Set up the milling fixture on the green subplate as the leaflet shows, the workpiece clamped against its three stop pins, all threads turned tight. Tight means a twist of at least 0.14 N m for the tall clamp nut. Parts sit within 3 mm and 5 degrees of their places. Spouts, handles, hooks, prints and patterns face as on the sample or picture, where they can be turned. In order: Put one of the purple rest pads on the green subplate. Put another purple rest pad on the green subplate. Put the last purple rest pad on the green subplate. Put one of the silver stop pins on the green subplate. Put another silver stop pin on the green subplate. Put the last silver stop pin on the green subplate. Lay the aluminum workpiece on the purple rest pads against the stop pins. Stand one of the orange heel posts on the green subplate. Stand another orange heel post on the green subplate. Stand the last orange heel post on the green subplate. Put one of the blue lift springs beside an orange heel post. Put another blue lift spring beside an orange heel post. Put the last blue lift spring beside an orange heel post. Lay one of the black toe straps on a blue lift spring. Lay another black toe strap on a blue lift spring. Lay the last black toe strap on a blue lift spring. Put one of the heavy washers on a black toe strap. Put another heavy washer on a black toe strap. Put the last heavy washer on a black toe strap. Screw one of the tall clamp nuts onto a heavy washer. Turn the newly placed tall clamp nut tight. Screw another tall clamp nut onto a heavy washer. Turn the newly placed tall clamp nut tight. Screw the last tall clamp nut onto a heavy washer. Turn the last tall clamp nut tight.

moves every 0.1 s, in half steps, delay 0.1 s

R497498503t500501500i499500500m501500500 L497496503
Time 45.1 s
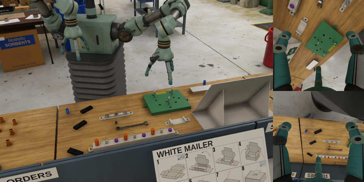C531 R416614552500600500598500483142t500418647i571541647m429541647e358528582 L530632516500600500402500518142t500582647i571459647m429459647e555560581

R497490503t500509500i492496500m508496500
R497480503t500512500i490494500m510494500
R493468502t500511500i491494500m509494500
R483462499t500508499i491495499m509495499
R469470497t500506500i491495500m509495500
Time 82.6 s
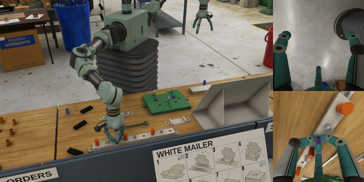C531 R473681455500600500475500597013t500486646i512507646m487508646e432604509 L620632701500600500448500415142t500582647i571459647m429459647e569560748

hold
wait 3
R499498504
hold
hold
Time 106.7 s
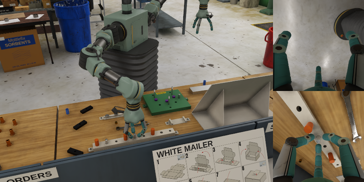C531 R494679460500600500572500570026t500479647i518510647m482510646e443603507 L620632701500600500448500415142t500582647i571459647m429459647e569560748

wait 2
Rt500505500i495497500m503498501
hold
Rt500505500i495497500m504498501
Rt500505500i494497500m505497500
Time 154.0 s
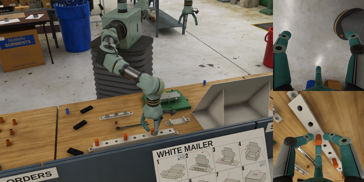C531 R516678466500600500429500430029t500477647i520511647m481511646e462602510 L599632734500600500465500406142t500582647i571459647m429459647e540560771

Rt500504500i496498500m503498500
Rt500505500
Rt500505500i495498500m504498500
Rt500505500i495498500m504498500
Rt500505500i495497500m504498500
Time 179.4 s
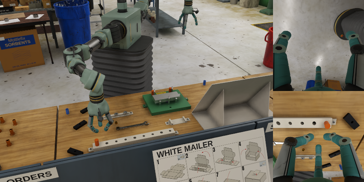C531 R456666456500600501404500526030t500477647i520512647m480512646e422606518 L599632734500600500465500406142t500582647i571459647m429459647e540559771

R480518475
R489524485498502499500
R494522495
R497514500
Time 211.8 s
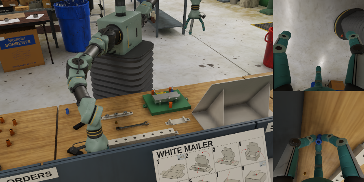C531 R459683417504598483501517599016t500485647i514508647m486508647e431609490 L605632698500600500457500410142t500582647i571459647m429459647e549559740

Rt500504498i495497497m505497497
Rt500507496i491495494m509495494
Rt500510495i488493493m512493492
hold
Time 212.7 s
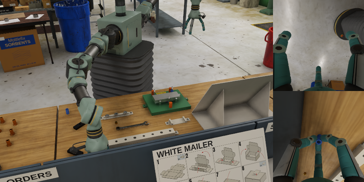C531 R459683417504598483501517599011t500487647i512507646m488507646e431609490 L604632698500600500457500410142t500582647i571459647m429459647e549559740

R500446506
R501436508
R505434515503500500500
R512436523507500501500
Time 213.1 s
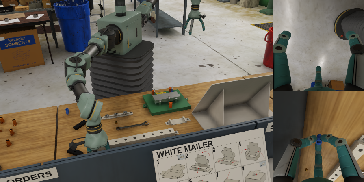C531 R460676417504598483501517599011t500487647i512507646m488507646e429607491 L605632698500600500457500410142t500582647i571459647m429459647e549559740

R520438535513500503500
R529438546516500503500
R536434557519500506500
R538432561520500504500
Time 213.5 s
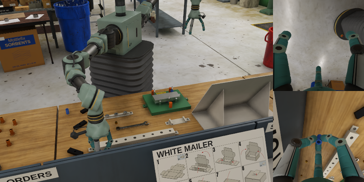C531 R462666422503599489501511599011t500487647i512507646m488507646e428605491 L604632698500600500457500410142t500582647i571459647m429459647e549559740

R531440553517500504500
R522458539513500503500
R512476523
hold
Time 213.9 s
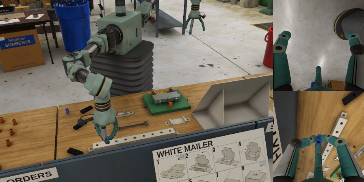C531 R468656431501600498501502600011t500487647i512507646m488507646e429603491 L605632699500600500457500410142t500582647i571459647m429459647e549559740

hold
hold
Rm511495495
B501501493
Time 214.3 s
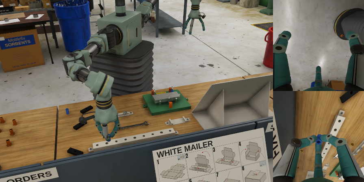C531 R468655432500600500501500600011t500487647i512507646m488507646e430603491 L604632698500600500457500410142t500582647i571459647m429459647e549559740

B502503479
B504505463
B506506449
B508508438
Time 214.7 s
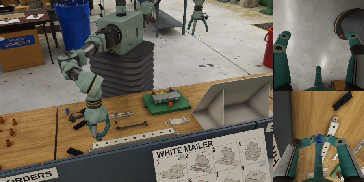C531 R456655433500600500508500600011t500488646i512507646m488507647e424603493 L610632690500600500451500413142t500582647i571459647m429459647e556559737

B508509429
B509510424
B509510422
B509510423
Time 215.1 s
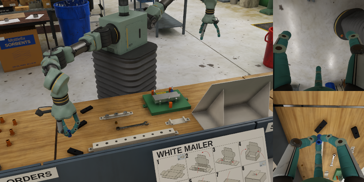C531 R421655441500600500528500596011t500488646i512507646m488507647e403603506 L624632662500600500434500425142t500582647i571459647m429459647e578559720

B508509428
B508508435
B507507446
B505505459
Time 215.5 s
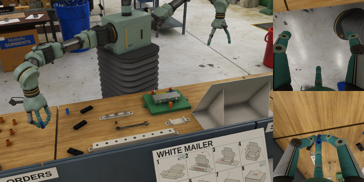C531 R389655456500600500546500589011t500488646i512507646m488507647e383603524 L631632632500600500421500439142t500582647i571459647m429459647e599559697

B503503474
hold
hold
hold
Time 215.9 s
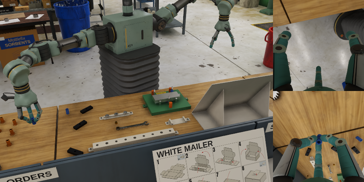C531 R380655462500600500552500586011t500488646i512507646m488507647e376603532 L633632622500600500417500444142t500582647i571459647m429459647e606559686

hold
hold
R503492503
R506488505
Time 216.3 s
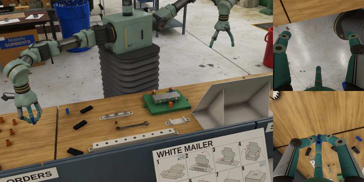C531 R380655462500600500551500586011t500488646i512507646m488507647e376603532 L632632623500600500417500444142t500582647i571459647m429459647e606559687

R515488513
R529492522500498500500
R550496534499496502500
R570500544497494500500
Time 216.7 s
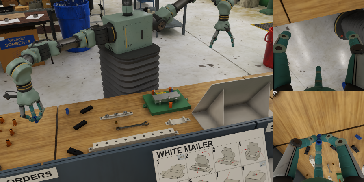C531 R382654463500600500551500586011t500488646i512507646m488507647e375603533 L632632623500600500417500444142t500582647i571459647m429459647e606559687

R591500557497494500500
R605502565498492499500
R613502570500492500500t500508496i488494494m512495494
R617502573498492499500
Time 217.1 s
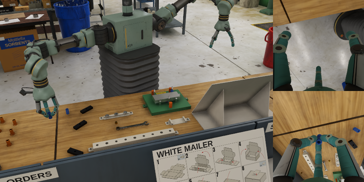C531 R398655472499600498547502588011t500488646i512507646m488507647e371603538 L632632623500600500417500444142t500582647i571459647m429459647e606559687

R618500571497492500500
R617502573497492500500
R617502573500490500500
R617502573500490500500
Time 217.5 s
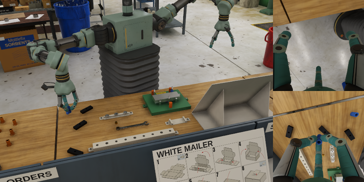C531 R418655484499600496543504590011t500488646i513507647m488507647e371603538 L632632623500600500417500444142t500582647i571459647m429459647e606559687

R616502570498492499500
R616502570497492500500
R616502570497492500500e551496449 Le502500494
R615502572500492500500
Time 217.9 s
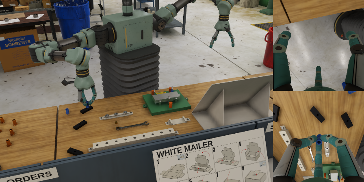C531 R438656496499600495538505592011t500488646i513507647m488507647e375604533 L632632623500600500417500444142t500582647i571459647m429459647e606559687

R615502572500492500500
R613502570498492499500
R615502572497490500500
R615502572497492500500
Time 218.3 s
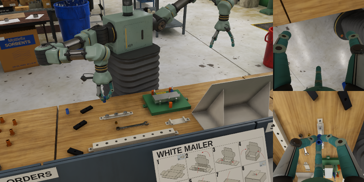C531 R457657508499600494534506594011t500488646i513507647m488507647e387603523 L633632623500600500417500444142t500582647i571459647m429459647e606559687

R615502572499492502500
R616502570498492499500
R616502570498492499500
R615504572497490500500
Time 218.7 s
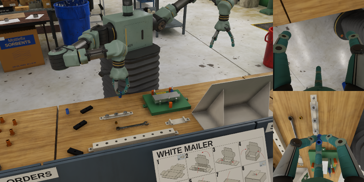C531 R477658519498600493529508595011t500488646i513507647m488507647e406604511 L633632623500600500417500444142t500582647i571459647m429459647e606559687

R615504572499490502500
R613502570499490502500
R613502570499492502500
R613502570497492500500m511493493
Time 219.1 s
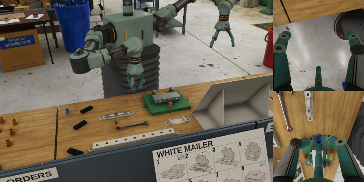C531 R497659531498600491524509597011t500488646i513507647m488507647e433606504 L633632623500600500417500444142t500582647i571459647m429459647e606559687

R609502566498492499500
R600502561498492499500
R578502550
R558502539498496499500
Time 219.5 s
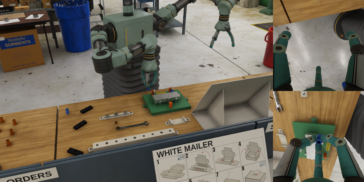C531 R515659542498599490519510598011t500488646i512507647m488507646e458607505 L633632623500600500417500444142t500582647i571459647m429459647e606559687

R537502524i487494493m511495494
R522506514
R509512508
R503516505
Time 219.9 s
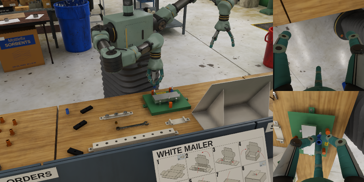C531 R522660546498599489518511598011t500488646i512508647m488507646e469607508 L633632623500600500417500444142t500582647i571459647m429459647e606559687

R500514503
hold
hold
hold
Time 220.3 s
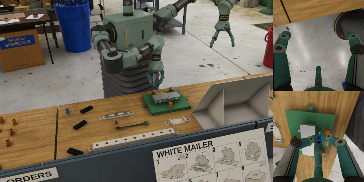C531 R523663547498599490518510598011t500488646i512508647m488507646e470609508 L633632623500600500417500444142t500582647i571459647m429459647e606559687

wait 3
R493498499
hold
R493498499
hold
hold
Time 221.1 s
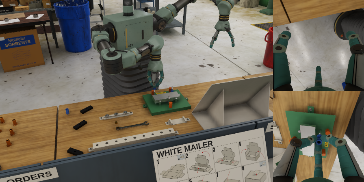C531 R522663547498599490518511598011t500488646i512508647m488507646e469609508 L633632623500600500417500444142t500582647i571459647m429459647e606559687

Rt501507497i488493493m512496494
hold
hold
R497502500
